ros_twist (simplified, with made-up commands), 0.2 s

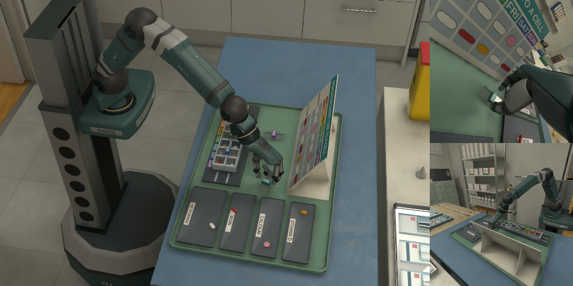R 631 -277 38, -4 -12 -99, 96 -30 0, 20, tips 15 23 124, 15 71 125, 6 43 74. Base. Camera 780 -1377 1275, -19 69 -70, 97 23 -3

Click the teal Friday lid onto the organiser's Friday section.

twist: {linear: {x: 0.007, y: 0.000, z: -0.041}, angular: {x: 0.00, y: 0.00, z: 0.00}}
gripper: {position: 0.020}
thumb: {thumb_x: 0.000, thumb_y: 0.000, thumb_z: 0.000}
index: {index_x: 0.000, index_y: 0.000, index_z: 0.000}
middle: {middle_x: 0.000, middle_y: 0.000, middle_z: 0.000}
cmd_vel: {linear: {x: 0.000, y: 0.000}, angular: {z: 0.00}}
